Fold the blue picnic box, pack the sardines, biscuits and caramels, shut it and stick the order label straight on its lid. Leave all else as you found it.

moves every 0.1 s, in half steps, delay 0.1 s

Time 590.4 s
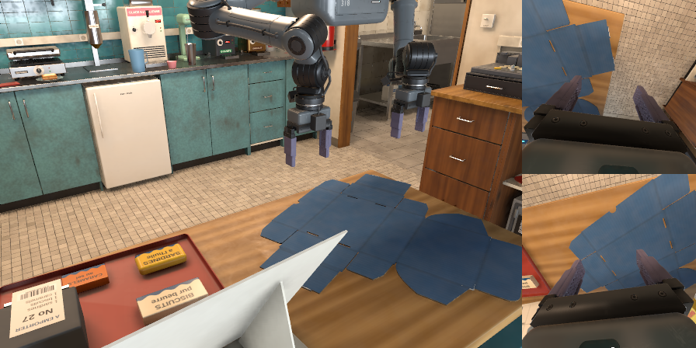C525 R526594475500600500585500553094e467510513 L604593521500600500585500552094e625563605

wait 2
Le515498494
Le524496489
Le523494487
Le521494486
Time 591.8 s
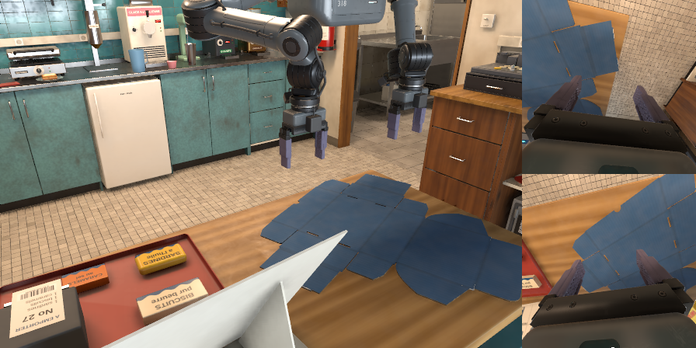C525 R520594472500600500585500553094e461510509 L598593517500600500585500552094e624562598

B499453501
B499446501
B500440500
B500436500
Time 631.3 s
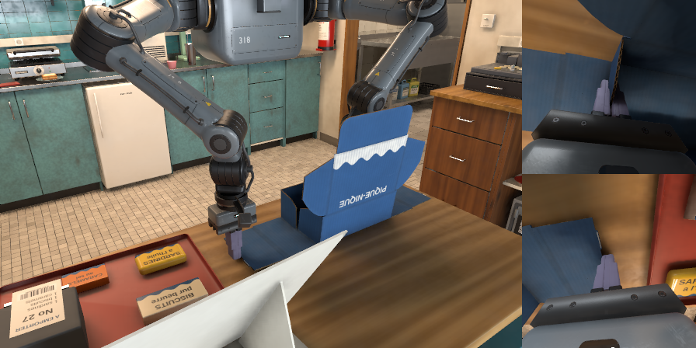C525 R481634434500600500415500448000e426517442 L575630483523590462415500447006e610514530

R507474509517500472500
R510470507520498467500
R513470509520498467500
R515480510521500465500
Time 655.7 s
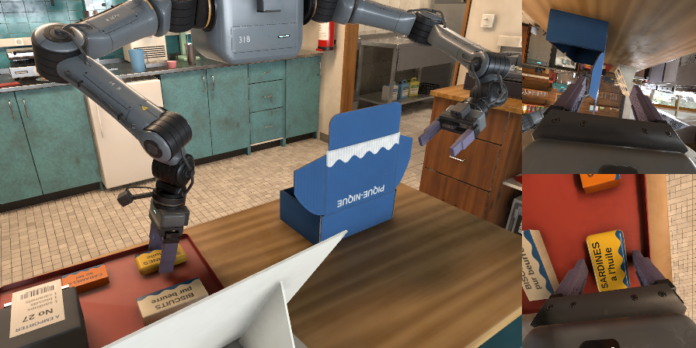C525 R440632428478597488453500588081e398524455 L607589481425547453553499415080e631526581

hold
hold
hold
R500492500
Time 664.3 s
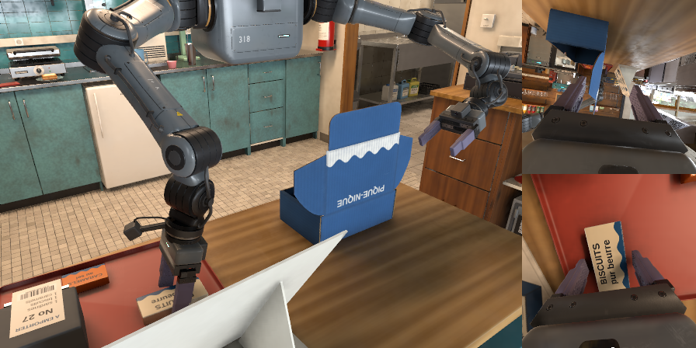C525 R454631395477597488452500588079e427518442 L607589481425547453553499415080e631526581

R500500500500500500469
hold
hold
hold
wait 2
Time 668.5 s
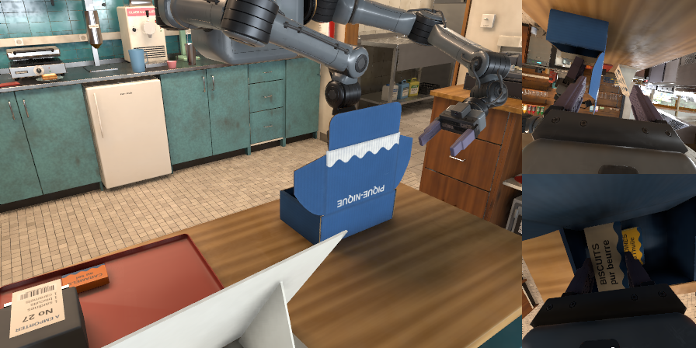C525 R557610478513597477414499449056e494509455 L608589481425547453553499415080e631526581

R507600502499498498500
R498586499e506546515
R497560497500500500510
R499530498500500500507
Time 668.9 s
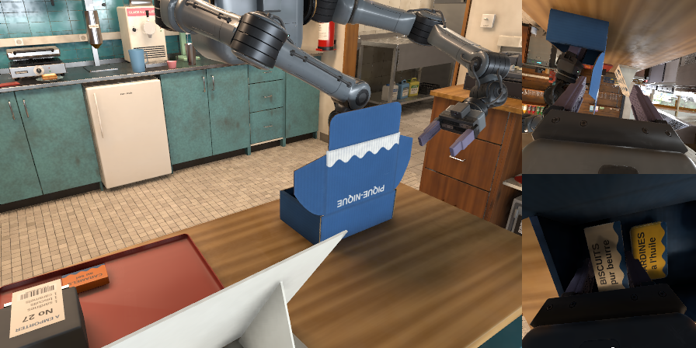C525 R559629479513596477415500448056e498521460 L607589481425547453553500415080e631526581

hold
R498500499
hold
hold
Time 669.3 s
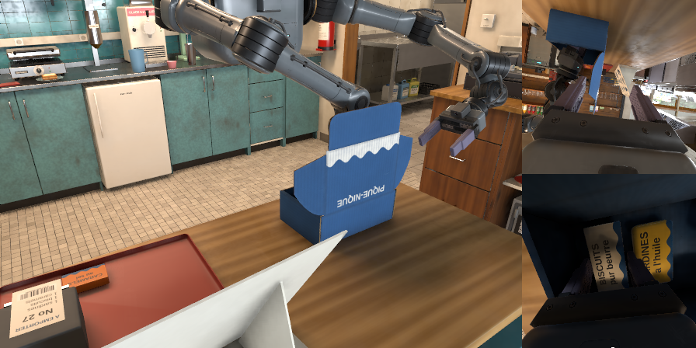C525 R559631479513597478415500448063e498523461 L607589481425547453553499415080e631526581

hold
hold
R500456500
R500412500
R501394498
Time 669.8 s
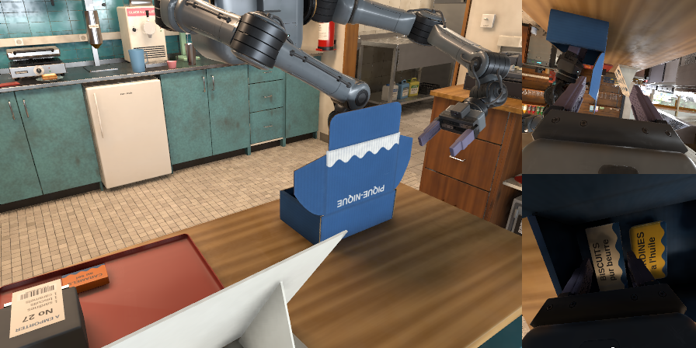C525 R559622479514596478415500448063e497518459 L607589481425547453553499415080e631526581

R493398496500500500531
R460428484502500501500
R426466465
R406492454e417480449
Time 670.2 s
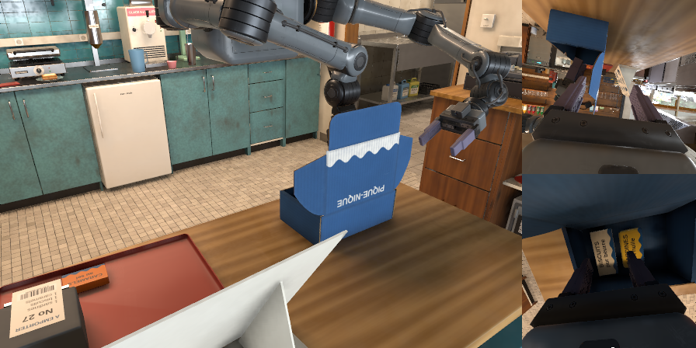C525 R553607477514597478415500448063e492509454 L608589481425547453553499415080e631526581

R402502453502500501500e408486453
R402506453e403488459
R401504451502500501500
R399506451
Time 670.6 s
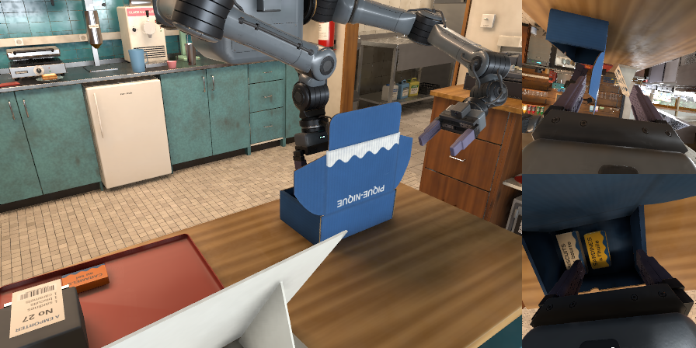C525 R532607466513597479415500447094e473505444 L608588481425547453553499415080e631525581

R400508453503500503500
R400506453
R402504453
R400504453502500501500
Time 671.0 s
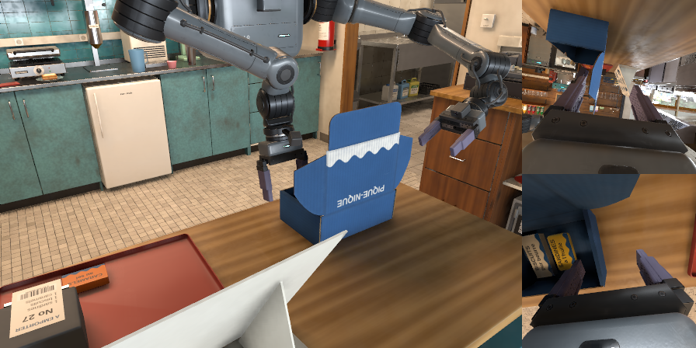C525 R510608456512597481415500447094e448504439 L608589481425547453553499415080e631525581

R400502453e380490515
R400502453502500501500e382492523
R401502457
R399500458502500501500e378512547
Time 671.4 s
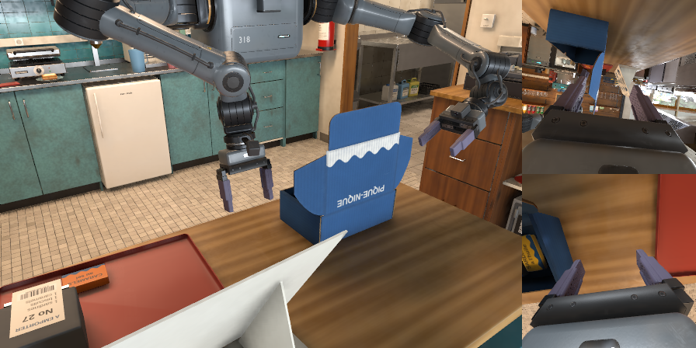C525 R488609445511598483415500447094e421503442 L607589481425547453553499415080e631526581

R398498456502500501500e385512555
R396500456503500503500
R399500458
R399500458502500501500
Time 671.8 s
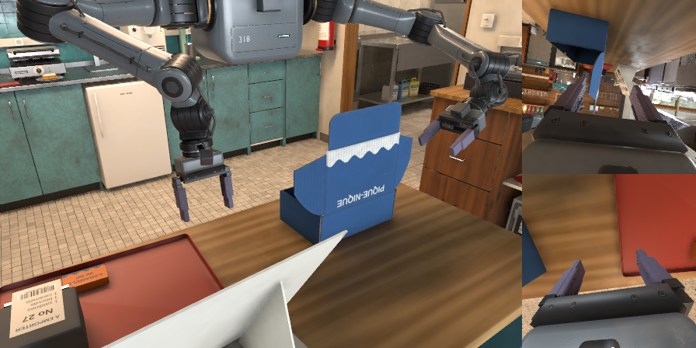C525 R462608435510598485415500447094e391506457 L607589481425547453553499415080e631526581

R397498458
R399498458502500501500
R399498458
R398498456501500502500
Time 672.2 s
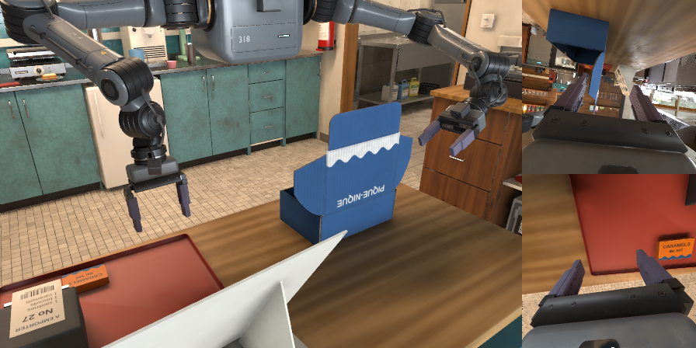C525 R440608425509599487415501447094e378507471 L607589481425547453553499415080e631526581

R399502458503500503500
R401506457
R401516457
R406536460503502503500
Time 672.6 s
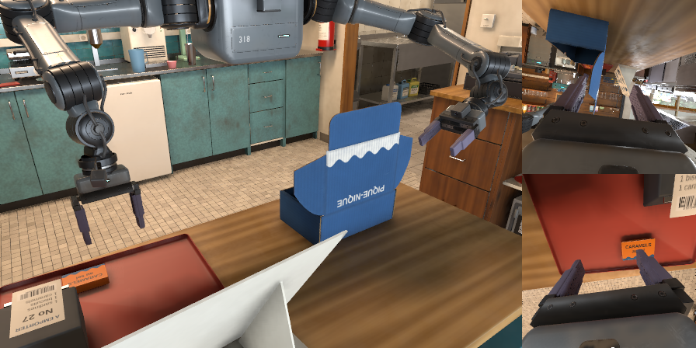C525 R420609417508599488415501447094e373508476 L608589481425547453553499415080e631526581

R420548466
R455534479
R484512494
hold
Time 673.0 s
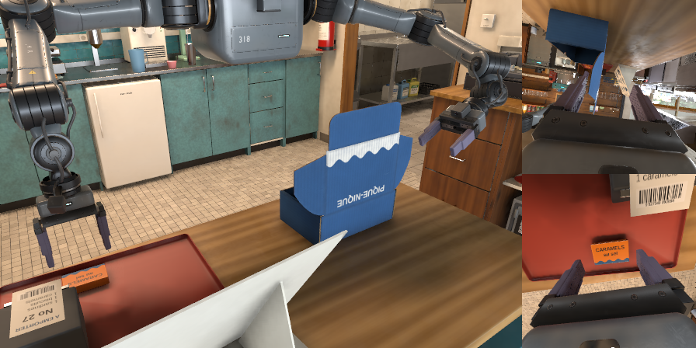C525 R406617411507599490415500448094e374508475 L607589481425547453553499415080e631526581

hold
hold
R500500500
R500522500500502500500
R498560501500508500500
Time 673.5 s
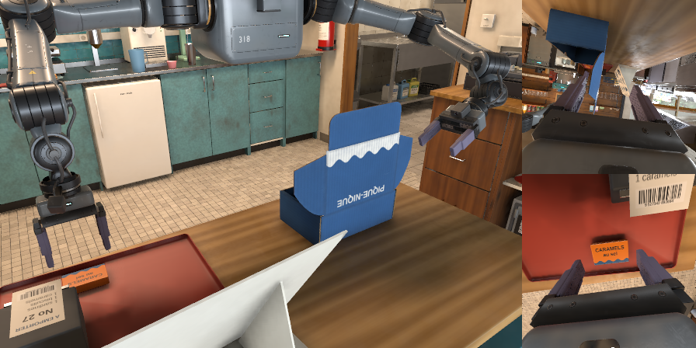C525 R406616411506599489415500448094e374508475 L607589481425547453553499415080e631526581

R499576502500510500500
R499564502500506500500
R498540501
hold
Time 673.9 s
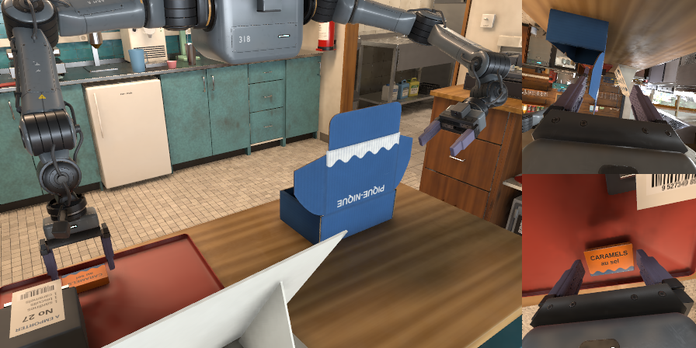C525 R406630412506599490412500452094e379510469 L608589481425547453553499415080e631526581

hold
hold
R500500500500500500481
hold
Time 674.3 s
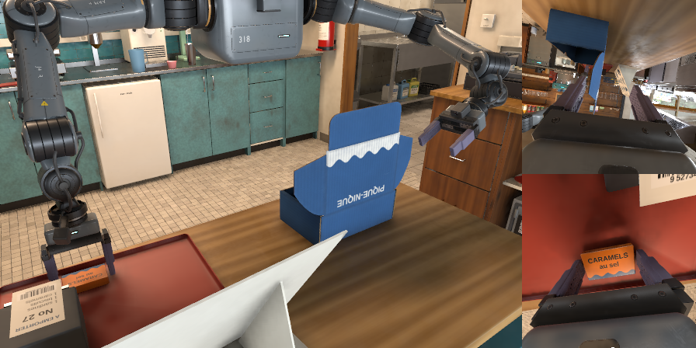C525 R406632411506599489412500452094e380511468 L607589481425547453553499415080e631526581

hold
hold
hold
hold
R500476500
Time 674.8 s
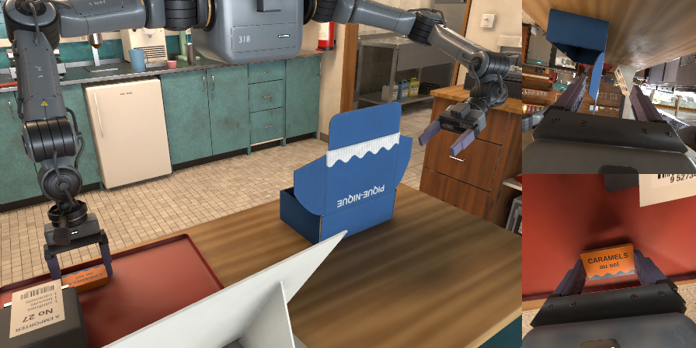C525 R406632411506599489412500452084e380511468 L607589481425547453553499415080e631526581

R500436500
R500430500
R500462500
hold
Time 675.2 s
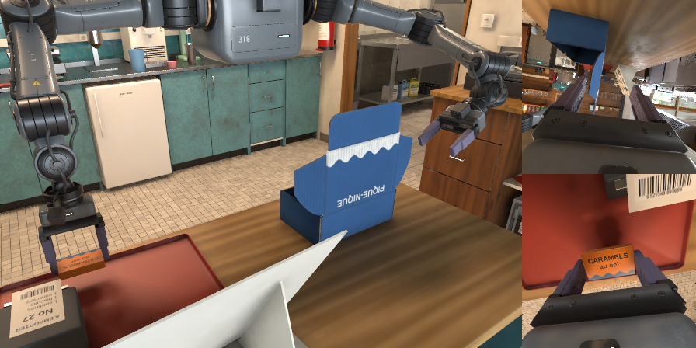C525 R406621412506599489412500452084e375509474 L607589481425547453553499415080e631526581

hold
hold
R524462510500482500500
R552428523500464500500
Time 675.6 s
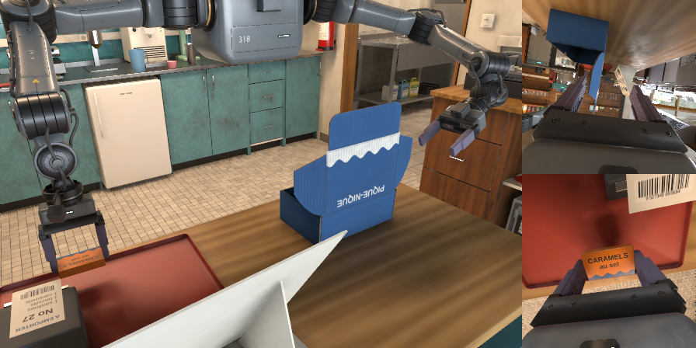C525 R406620412506599490413500451084e375509474 L607589481425547453553499415080e631526581

R576436533500458500500
R592464541500460500500
R604486544500464500500
R604496544502466499500
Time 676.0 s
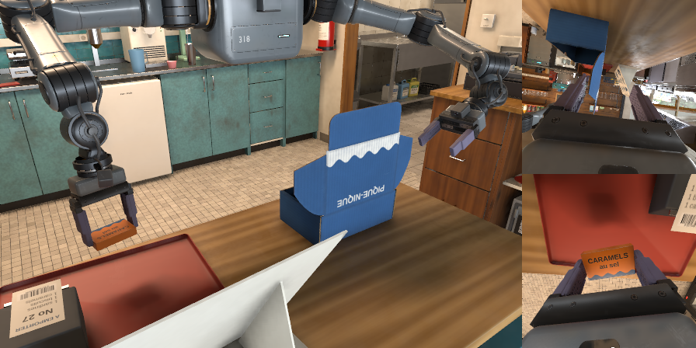C525 R427608421509599491434499425084e375508474 L607589481425547453553499415080e631526581

R602500544502466499500
R602500544500468500500
R602500546500468500500
R602498544500468500500e551496446
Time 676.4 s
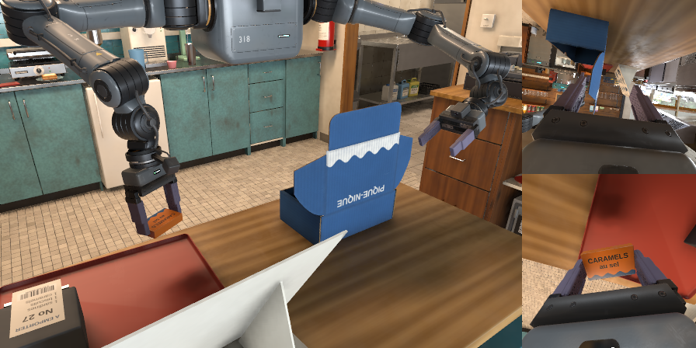C525 R450608430511599494455500411084e383508465 L607589481425547453553499415080e631526581

R602500544500468500500e561496443
R601498542500466500500e569498443
R602500544502466499500e580502444
R602500544502468499500e585502447
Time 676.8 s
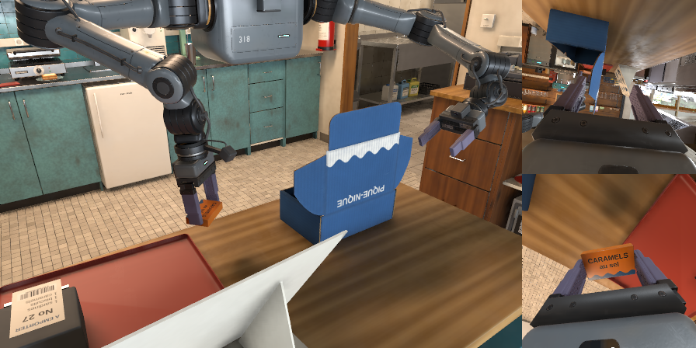C525 R469608439511599497476499403084e394508455 L607589481425547453553500415080e631526581

R602500544500468500500e588500450
R602498544499466498500e594498457
R602496544500464500500
R602496544500462500500
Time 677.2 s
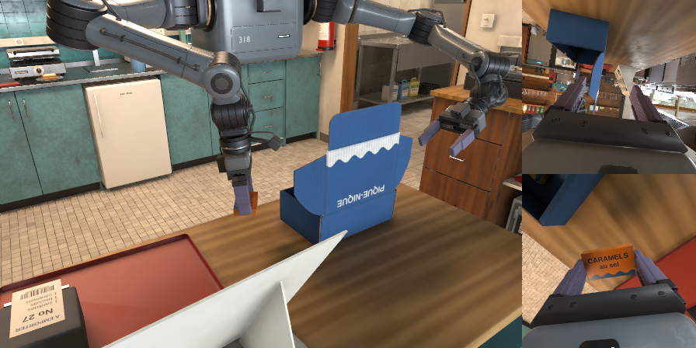C525 R494608450512599500505500400084e420508442 L607589481425547453553499415080e631526581

R602496544500460500500
R601494542502458499500
R601492540502456499500
R598498539499458498500
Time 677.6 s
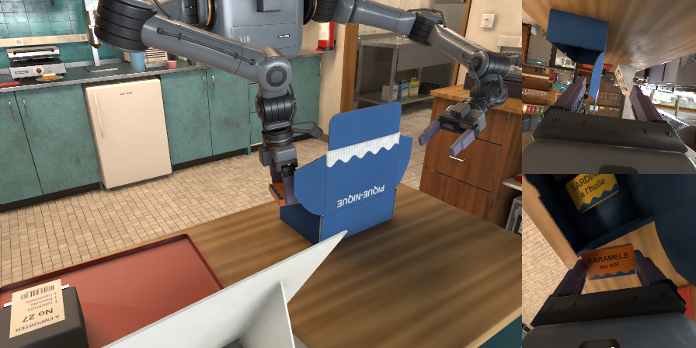C525 R517607459511599505537501407084e444509439 L607589481425547453553499415080e631526581

R576526533499468498500e587514507
R550560521500478500500e567528510
R524588510500488500500
R507598502
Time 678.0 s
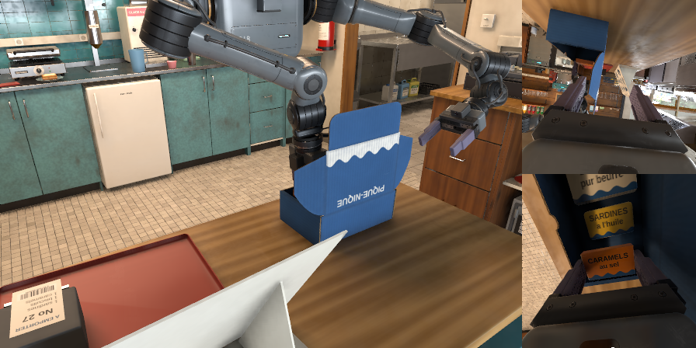C525 R529616464510599507553500415084e458512440 L607589481425547453553499415080e631526581

R498584499
R497558497499502498510
R498528499499502498507
R498508499
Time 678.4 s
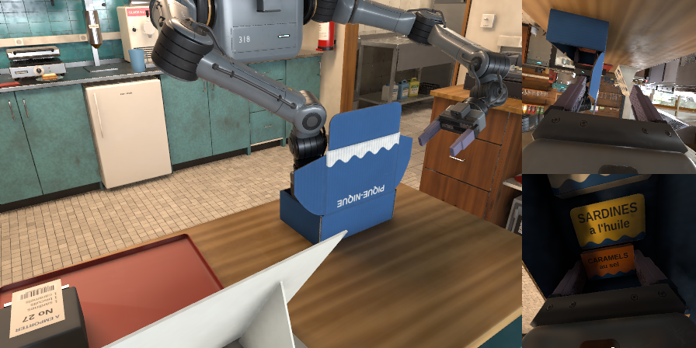C525 R529632464510599507553500415085e462523443 L607589481425547453553499415080e631526581

hold
hold
R500500500
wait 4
R500456500
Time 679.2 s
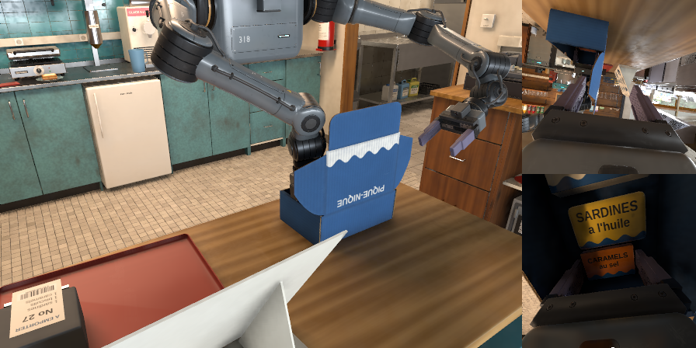C525 R529632464511599506552500415091e461523443 L607589481425547453553499415080e631526581

R500412500
R499394498 L499500496
R496398499502502501460 L496500495
R484420496509516502460 L496500495
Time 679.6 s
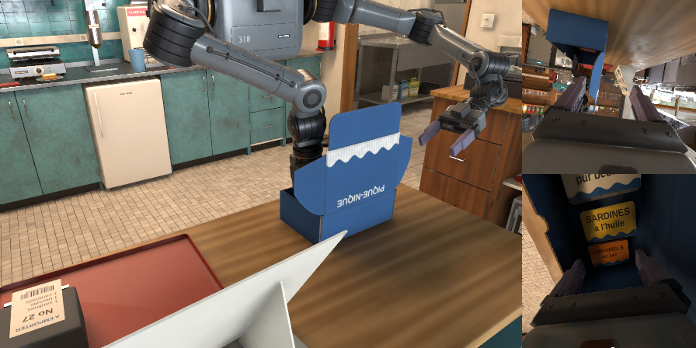C525 R529617464511599506552500415091e458515441 L607589480425547453553499415080e631526581

R469450494518532499460 L496500495
R456470492525544499500 L495500495
R451480489527548499500e418502498 L495500495
R455482488527550499460e416500503 L496500495
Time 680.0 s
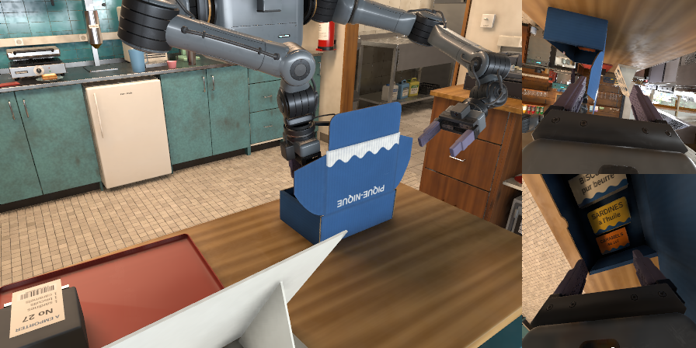C525 R521603463514598517528512405068e441510439 L606589479425547453553500415080e630526580

R456482485527550499460 L498500494
R459482480527550499460 L496500495
R461480473526548497460 L496500493
R461476463526548497467 L496500493
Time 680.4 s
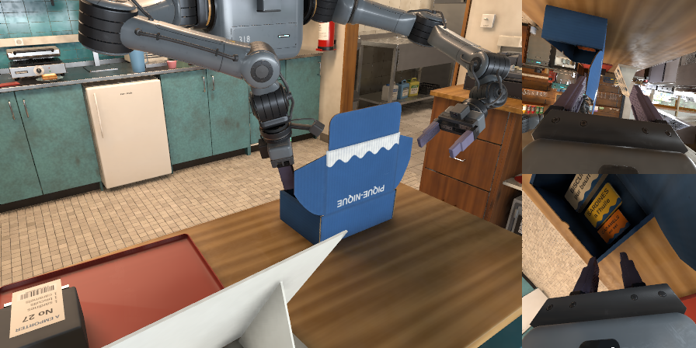C525 R513600460523593528496529404032e427510441 L606589478425547453553500415080e630526579

R462472455527550499500 L496500495
R466470445527550499500 L496500495
R471468440526548497500 L496500495
R476468438526548497500 L496500495
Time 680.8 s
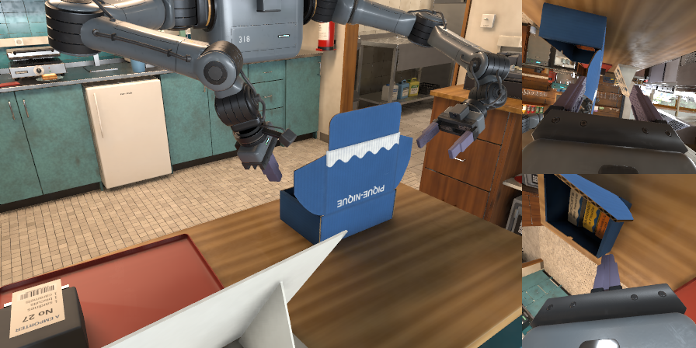C525 R504593448538586535459550423000e408511447 L605589477425547453553499415080e630527578

R491472438527548499500 L496500495
R531480441525546499500 L496500495
R565490449520540498500 L498498494
R553496468512524499500
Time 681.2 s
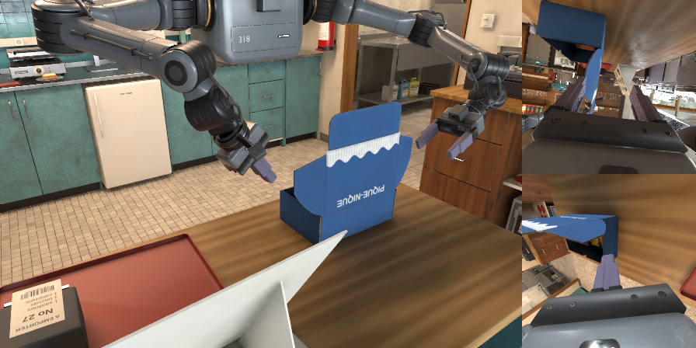C525 R504588436550579535439561449000e406512448 L604589476425547453553499415080e630527577

hold
L496502501
R498500501
L498500499
